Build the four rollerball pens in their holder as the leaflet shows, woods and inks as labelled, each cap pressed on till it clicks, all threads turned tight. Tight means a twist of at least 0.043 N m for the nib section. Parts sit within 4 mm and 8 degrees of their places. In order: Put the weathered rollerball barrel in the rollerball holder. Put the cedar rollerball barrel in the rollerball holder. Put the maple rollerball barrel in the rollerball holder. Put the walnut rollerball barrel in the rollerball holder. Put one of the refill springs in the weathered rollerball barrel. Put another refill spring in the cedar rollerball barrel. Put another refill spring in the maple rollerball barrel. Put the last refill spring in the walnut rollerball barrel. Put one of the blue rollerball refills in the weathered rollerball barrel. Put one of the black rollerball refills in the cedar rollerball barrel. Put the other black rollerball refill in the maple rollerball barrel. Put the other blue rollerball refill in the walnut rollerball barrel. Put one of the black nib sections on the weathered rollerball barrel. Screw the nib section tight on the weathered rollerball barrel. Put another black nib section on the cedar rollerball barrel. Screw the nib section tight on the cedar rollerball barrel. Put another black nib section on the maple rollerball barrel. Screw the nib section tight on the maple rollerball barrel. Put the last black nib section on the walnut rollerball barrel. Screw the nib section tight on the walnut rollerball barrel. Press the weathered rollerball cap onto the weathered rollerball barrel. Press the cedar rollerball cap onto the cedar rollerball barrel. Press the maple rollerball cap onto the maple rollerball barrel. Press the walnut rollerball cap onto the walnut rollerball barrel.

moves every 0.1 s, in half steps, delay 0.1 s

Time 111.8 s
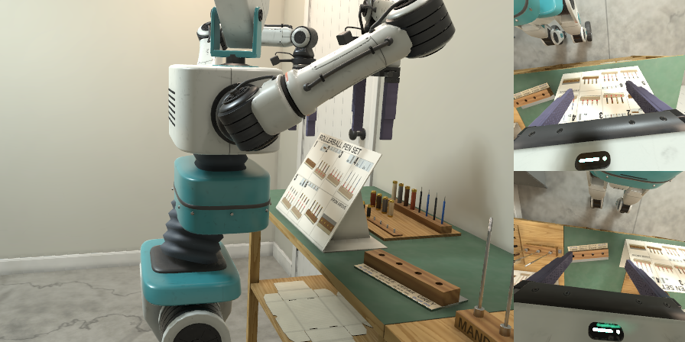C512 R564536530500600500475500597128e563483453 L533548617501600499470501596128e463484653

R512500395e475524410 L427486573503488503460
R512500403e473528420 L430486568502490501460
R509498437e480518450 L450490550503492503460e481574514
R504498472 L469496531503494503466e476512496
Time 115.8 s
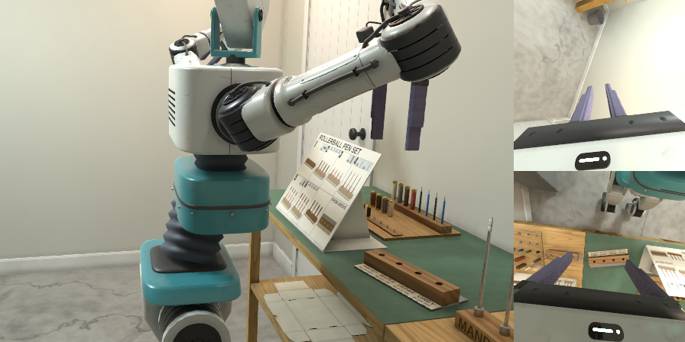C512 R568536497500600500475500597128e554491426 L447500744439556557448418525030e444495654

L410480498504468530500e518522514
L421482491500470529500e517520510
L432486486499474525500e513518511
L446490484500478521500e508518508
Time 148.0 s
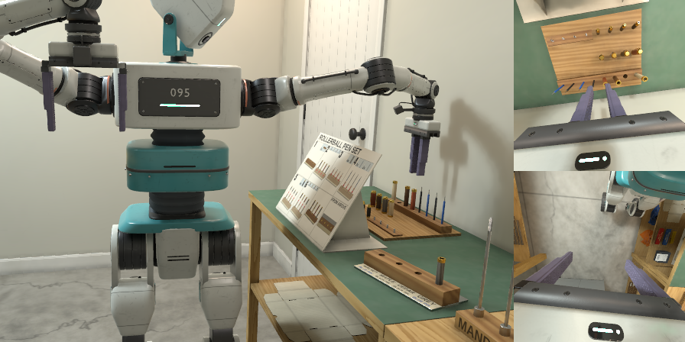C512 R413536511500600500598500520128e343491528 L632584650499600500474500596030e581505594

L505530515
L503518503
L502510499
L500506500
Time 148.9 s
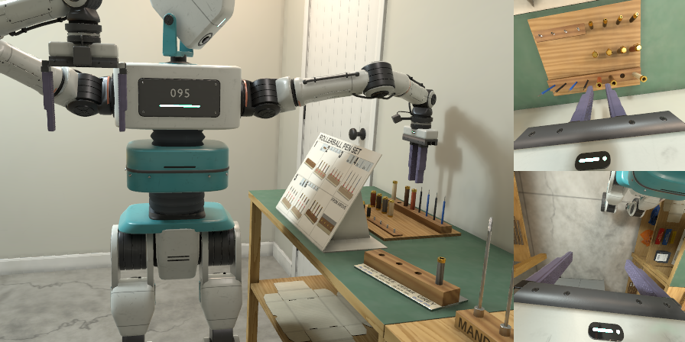C512 R413536511500600500598500520128e343491528 L633590654500600500473500596030e582507600

L499532498
L499542498
L500542500
L500536500
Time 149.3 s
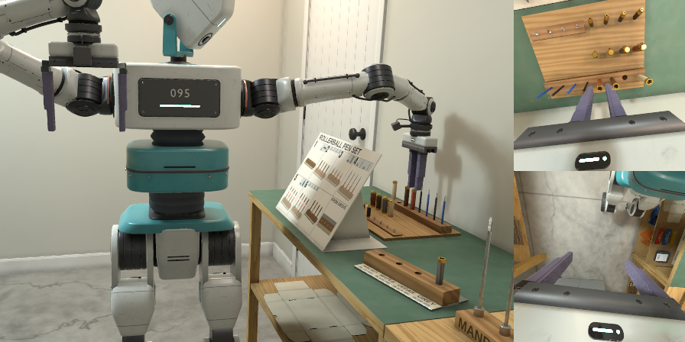C512 R413536511500600500598500520128e343491528 L633596653500600500473500596030e582509601

L500526500
L500514500
L500504500
hold
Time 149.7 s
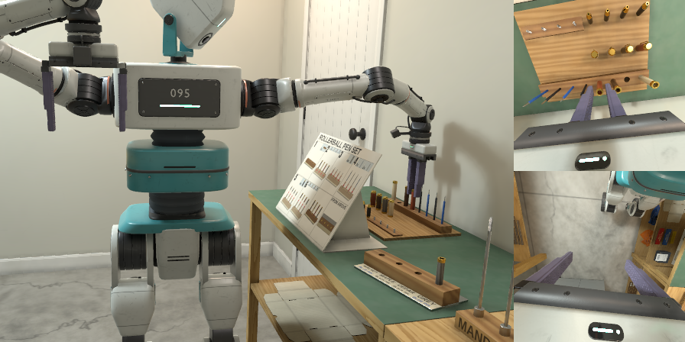C512 R413536511500600500598500520128e343491528 L633602653500600500473500596030e583511602

L500500500500500500471
hold
hold
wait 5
L500474500
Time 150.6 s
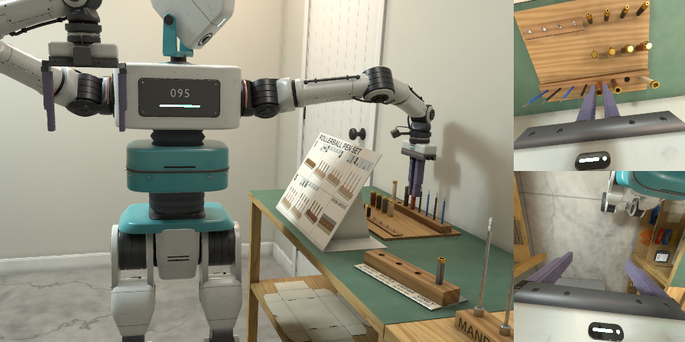C512 R413536511500600500598500520128e343491528 L633602653500600500473500596016e583511602

L500446500
L499420496
L497406492e492470482
L497398486e489464479
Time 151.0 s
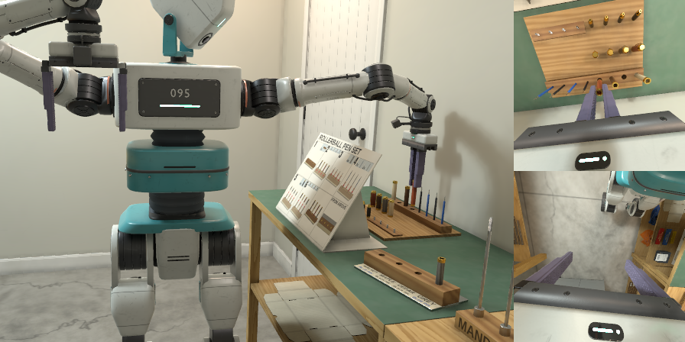C512 R413536511500600500598500520128e343491528 L633591653500600500473500596016e582508599

L492400477
L487418454501498502500
L481440430501496502500
L475468411500496500500
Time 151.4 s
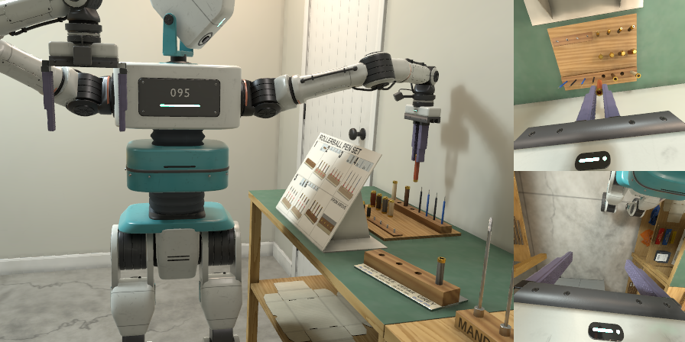C512 R413536511500600500598500520128e343491528 L631570647500600500473500596016e579500592

L471494402500496500500
L470506398499496503500e459488417
L470508398499496503500e456488424
L471506400499494503500
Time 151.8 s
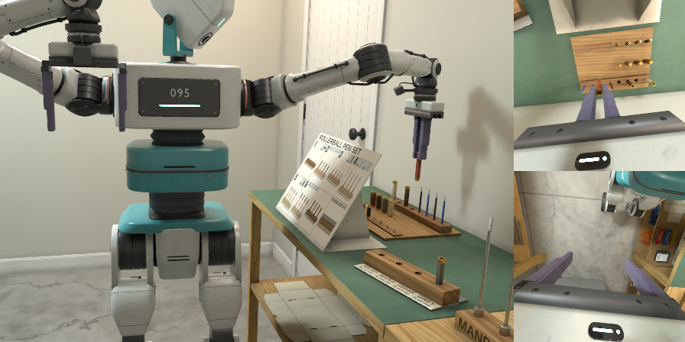C512 R413536511500600500598500520128e343491528 L625567626501600500470500595016e571496573

L470506398
L472506398500496500500
L472506398500494500500
L471506400e444504445
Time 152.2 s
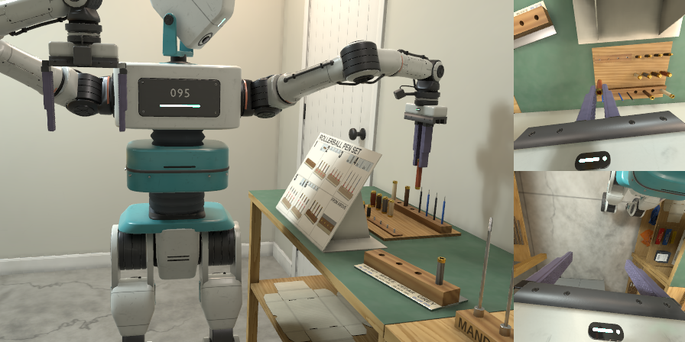C512 R413536511500600500598500520128e343491528 L619568607500600500467500594016e560497556

L471506400499496503500e444502453
L470504398498496501500
L472506398498496501500
L472506398498496501500
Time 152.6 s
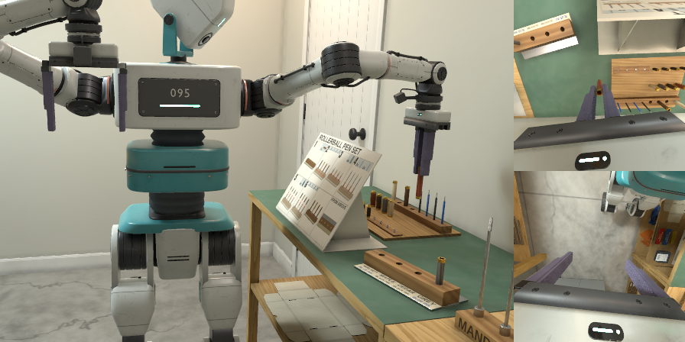C512 R413536511500600500598500520128e343491528 L613569584500600501463500593016e546498544

L472506398498496501500
L471504400500496500500e447508473
L471504400500496500500
L472506398498494501500
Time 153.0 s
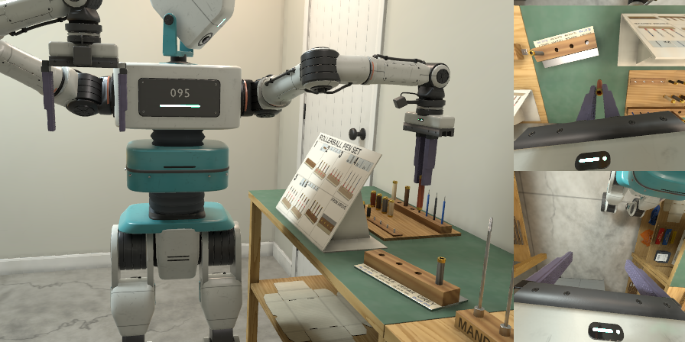C512 R413536511500600500598500520128e343491528 L606571559500600501460500592016e534501537

L470506398
L471506400500496500500
L473506399500496500500e472510491
L473510399498496501500e477508493
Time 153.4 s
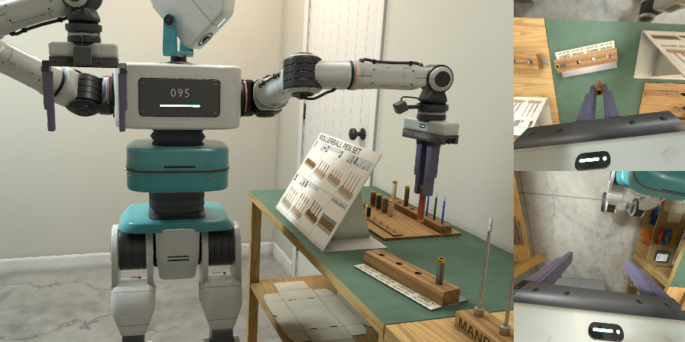C512 R413536511500600500598500520128e343491528 L600572539500600501457500590016e524505533

L475516407498494501500e481514494
L480528435
L490534463
L497528486
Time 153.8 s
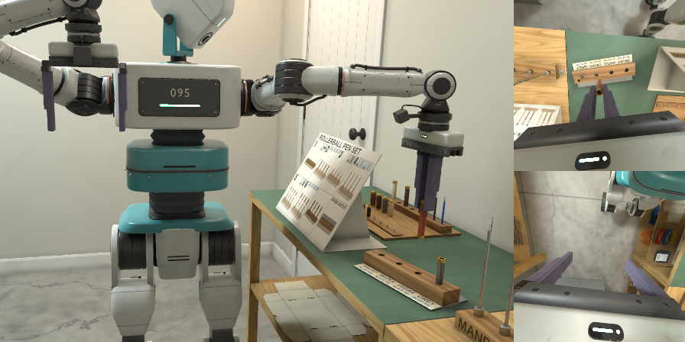C512 R413536511500600500598500520128e343491528 L594576517500600501453499588016e520509531

L499516496
L500510500
hold
hold
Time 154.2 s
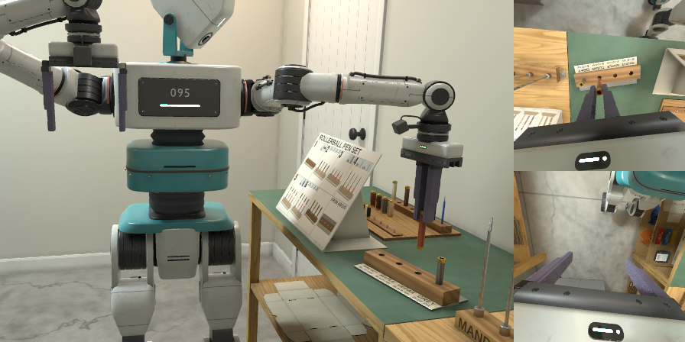C512 R413536511500600500598500520128e343491528 L593581515500600500453500588016e520511531

hold
L501510502
L501520502
L503524501
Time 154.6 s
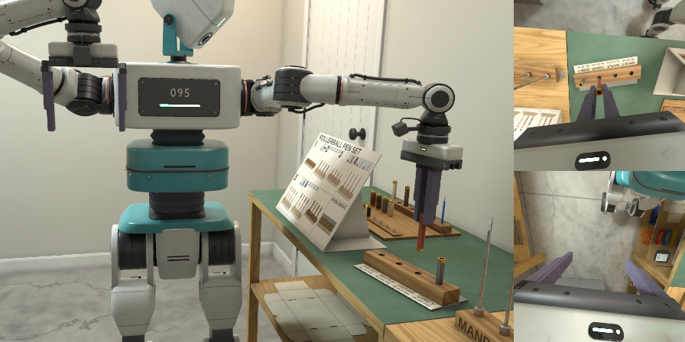C512 R413536511500600500598500520128e343491528 L593581515500600500453500588016e520512531

L503526501
L501536502
L500546500
L500542500
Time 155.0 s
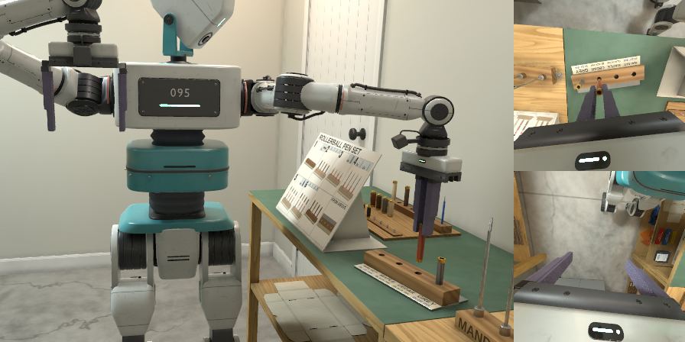C512 R413536511500600500598500520128e343491528 L594589516500600500453499588016e521515530

L500534500e502512499
L500532500e498506501
L500534500e500514500
L500534500
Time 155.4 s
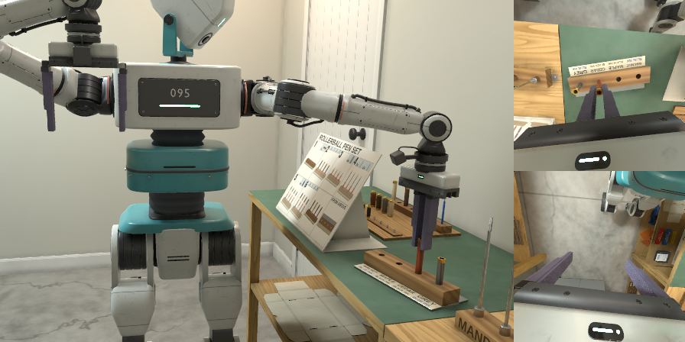C512 R413536511500600500598500520128e343491528 L594597516500600500453500588016e521519530

L500532500500500500514
L500520500
hold
hold
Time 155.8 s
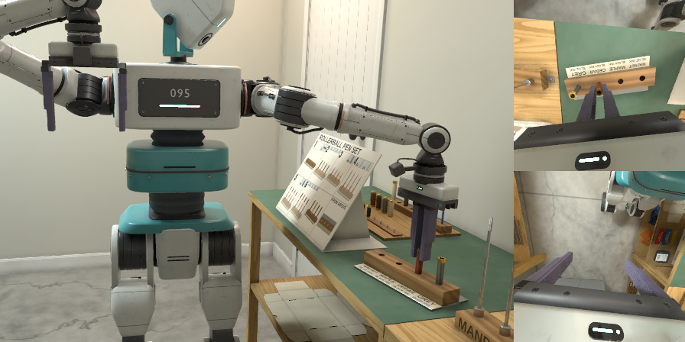C512 R413536511500600500598500520128e343491528 L594603516500600500453500588016e521522530

hold
hold
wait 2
L500488500
L500476500
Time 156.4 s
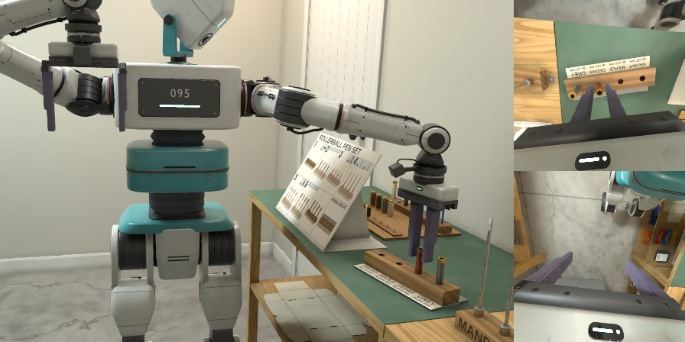C512 R413536511500600500598500520128e343491528 L594603516500600500453500588030e521522530

L500464500
L500456506
L505446534
L514444567e501462504
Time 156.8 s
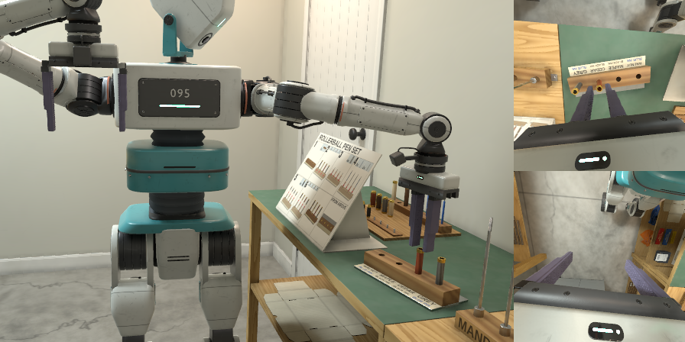C512 R413536511500600500598500520128e343491528 L594596516500600500453500588030e521519530

L518460591500504500500e510468505
L520478603500506500500e519478506
L519488608e526484508
L519492608503504501500e533488510
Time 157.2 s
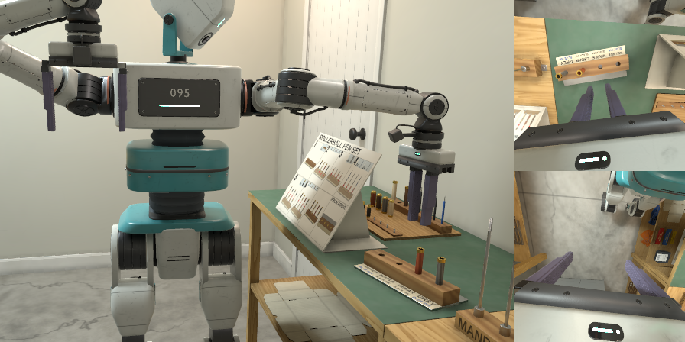C512 R413536511500600500598500520128e343491528 L597586534500600499455501590030e522512531

L519496608503506501500e542490513
L521496607500504500500
L522494609500504500500
L522494609502504499500
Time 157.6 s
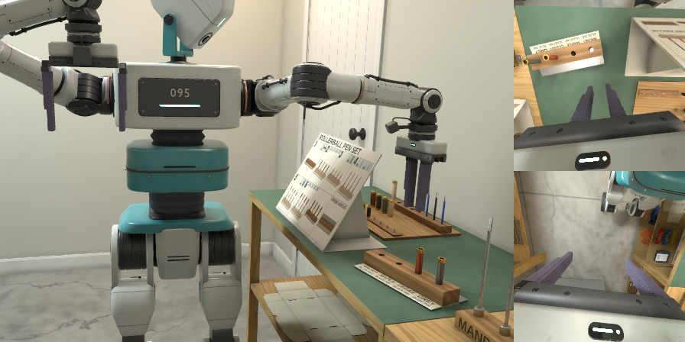C512 R413536511500600500598500520128e343491528 L602585558500600499458501591030e531509534

L519496608502504499500
L519496608502504499500e560486535
L521494607
L521494607502504499500
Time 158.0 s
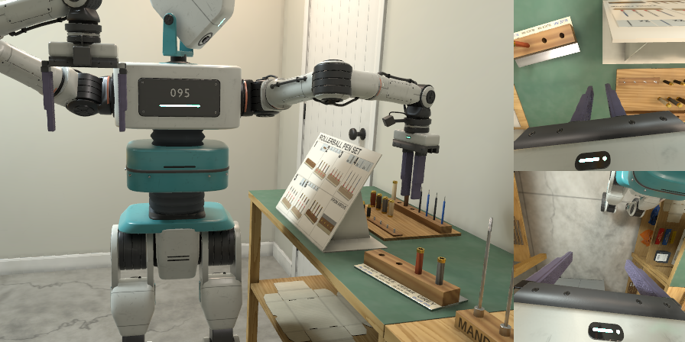C512 R413537511500600500598500520128e343491528 L606584582500600499462501592030e544507541

L519496608
L519496608500504500500
L521494607500504500500
L521494607502504499500
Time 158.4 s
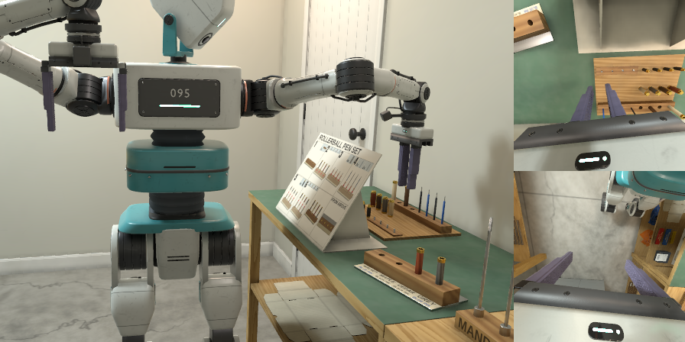C512 R413537511500600500598500520128e343491528 L611583606500600499464501593030e559506552

L521494607502504499500
L521496607502504499500e552498580
L519496608
L519494608501504497500
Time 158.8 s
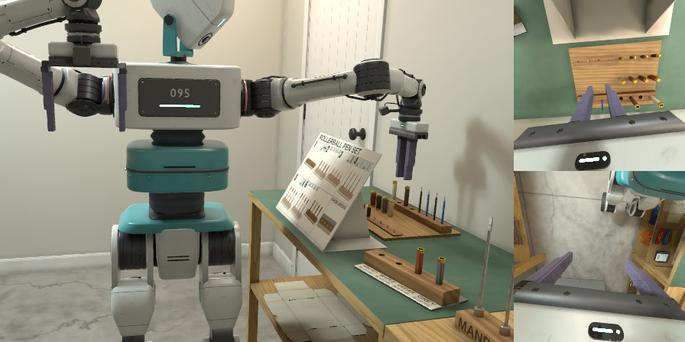C512 R413536511500600500598500520128e343491528 L615582630499600500467500594030e572506569

L521494607
L521496607500504500500
L521496607500506500500
L522498609501506497500
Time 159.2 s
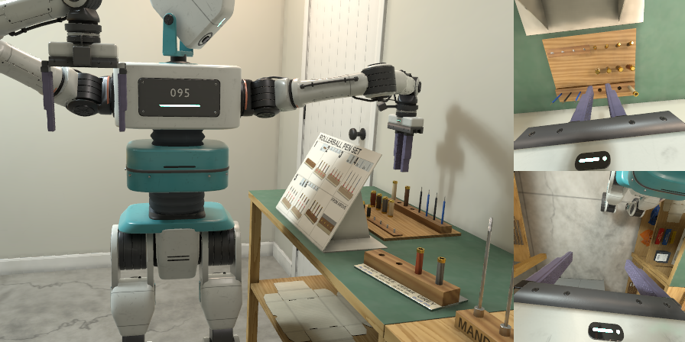C512 R413537511500600500598500520128e343491528 L619580651500600500469500595030e581509590

L521508607
L518518599501502497500
L515532571
L510538541
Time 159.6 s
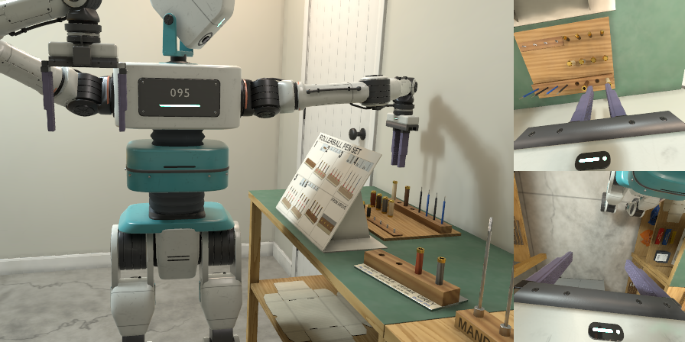C512 R413536511500600500598500520128e343491528 L624582677499600500473500596030e583517614

L506530517501500497500
L503520503
L502510499
L502504499
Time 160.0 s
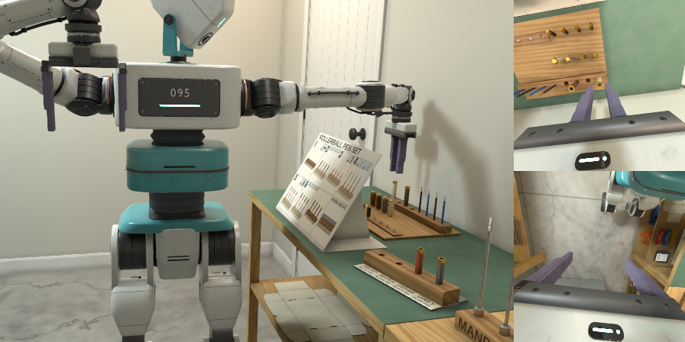C512 R413536511500600500598500520128e343491528 L625589682500600500473500596030e583520620

L502502499
hold
hold
hold
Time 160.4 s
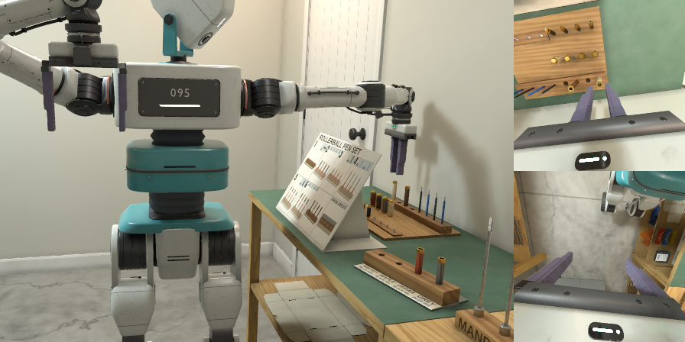C512 R413536511500600500598500520128e343491528 L625590682500600500473500596030e583520620

L498516501
L498534501
L497542499
L499542498
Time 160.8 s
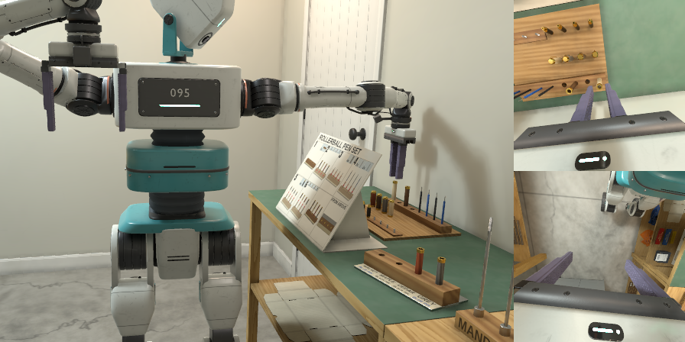C512 R413536511500600500598500520128e343491528 L625594682500600500473500596030e583520620

L500538500
L500528500
L500514500
L500504500
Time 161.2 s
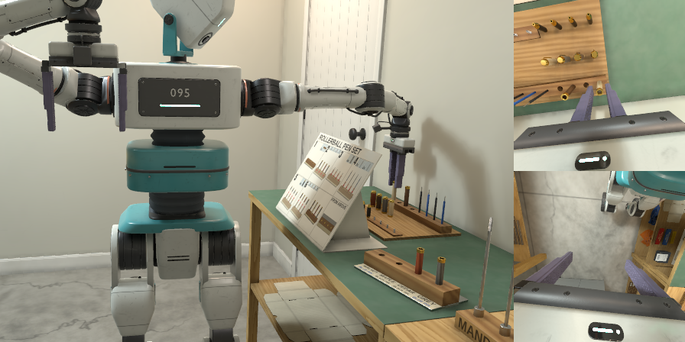C512 R413536511500600500598500520128e343491528 L625602682500600500473500596030e582521621

hold
L500500500500500500471
L500500500
hold
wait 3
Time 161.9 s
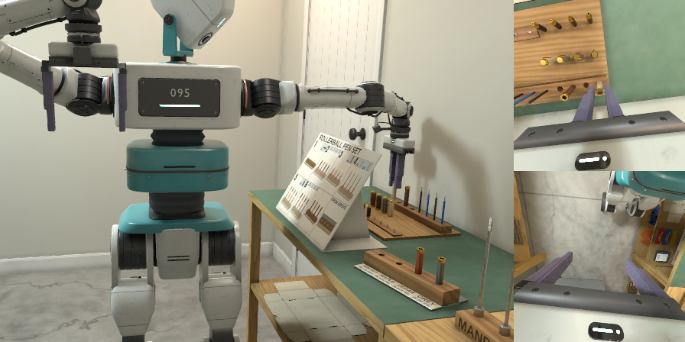C512 R413536511500600500598500520128e343491528 L625602682500600500473500596016e582521621

hold
hold
L500486500
L500470500
L500456500
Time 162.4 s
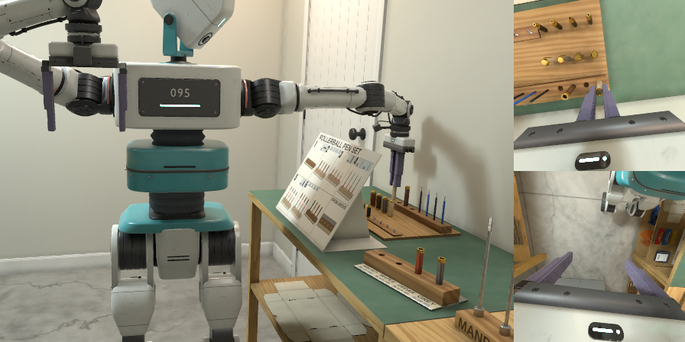C512 R413536511500600500598500520128e343491528 L625600682500600500473500596016e582521621

L498448494
L493442466
L485440435
L479454412501498502500
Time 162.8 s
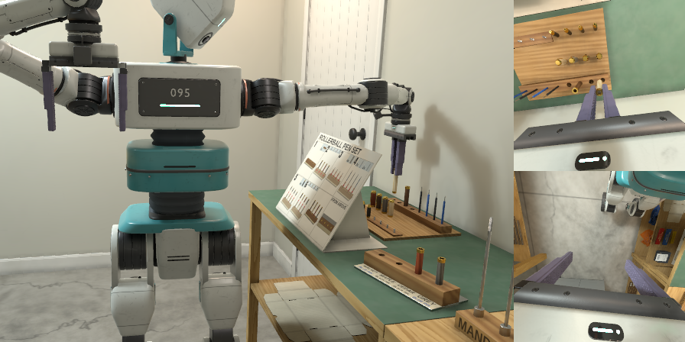C512 R413536511500600500598500520128e343491528 L624588677501600500473500596016e583518616

L475472399501494502500
L471484394499494503500e482458396
L470490392499496503500e473460399
L472492391499496503500
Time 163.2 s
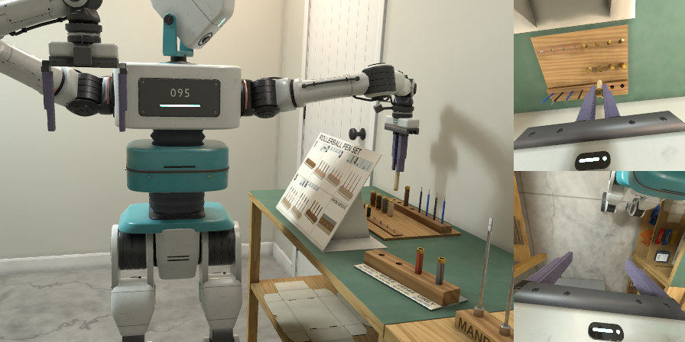C512 R413537511500600500598500520128e343491528 L618582655501600500470500595016e581508593

L472490391499494503500
L473490393
L473492393499496503500
L473492393499496503500
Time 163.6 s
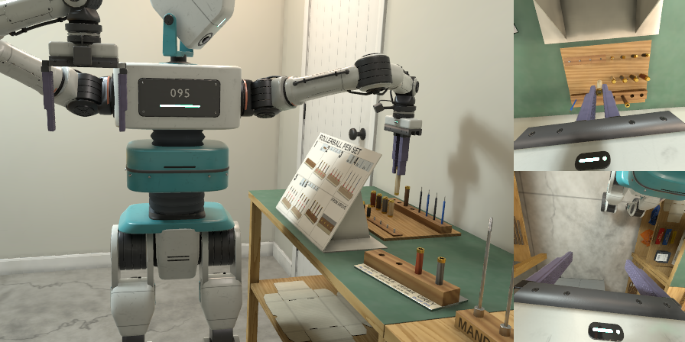C512 R413536511500600500598500520128e343491528 L612580632501600500467500594016e572503571

L473490393499496503500
L475490392498496501500
L475490392498496501500e429494433
L473490393501496502500e427496440
